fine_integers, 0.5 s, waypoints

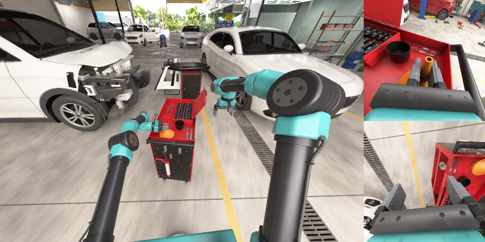R 658 -329 326, 0 0 -100, 0 100 0, 94. L 820 44 102, 0 -99 -17, -100 0 1, 19. Camera 55 -8 770, 78 -7 -63, -9 -100 0
65849,-32854,32588,-1,31415,0,9400,81956,4384,10160,13386,-13308,11190,1916

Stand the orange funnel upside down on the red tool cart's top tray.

65852,-32862,32587,0,31416,0,9400,81950,4366,10061,13395,-13307,11178,4216
